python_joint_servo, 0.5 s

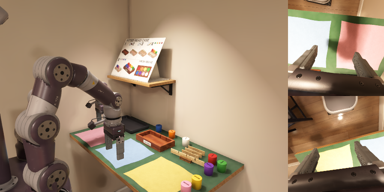R joints -19 -2 14 117 0 52 19, 335 -93 171, 0 0 -100, 0 100 0, 94. L joints 17 25 3 96 0 55 -17, 456 309 142, 0 0 -100, 0 100 0, 94. Torso joints 561. Base. Camera -19 -836 613, 55 80 -24, 83 -56 0
right.servo_j([-0.334, -0.042, 0.238, 2.034, 0.000, 0.912, 0.333])
right.gripper.move(0.094)
left.servo_j([0.292, 0.442, 0.056, 1.683, 0.000, 0.962, -0.292])
left.gripper.move(0.094)
torso.move(0.561)
base.move(0.000, 0.000, 0.000)

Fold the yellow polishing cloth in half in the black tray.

right.servo_j([-0.340, -0.056, 0.239, 2.047, -0.002, 0.910, 0.341])
left.servo_j([0.295, 0.428, 0.057, 1.697, 0.001, 0.956, -0.296])
base.move(0.085, 0.006, 0.091)
